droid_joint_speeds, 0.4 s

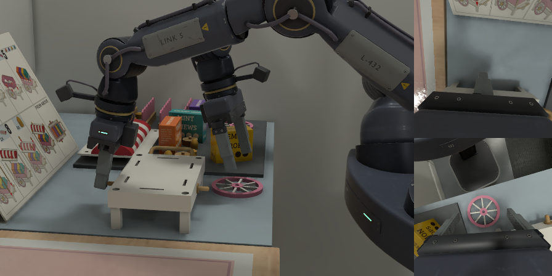R joints 6 41 32 101 -28 67 -117, 397 -76 68, -27 11 -96, 36 93 1, 110. L joints -19 62 0 56 -24 59 19, 649 24 54, 19 -3 -98, -17 -99 0, 0. Torso joints 452. Base. Camera 546 1111 444, -7 -96 -28, -100 7 2

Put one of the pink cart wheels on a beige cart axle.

[0.03, 0.10, -0.01, -0.06, 0.03, 0.04, -0.05, 0.00, 0.00, 0.00, 0.00, 0.00, 0.00, 0.00, 0.00, 1.00, 0.000, 0.000, 0.000, 0.000]
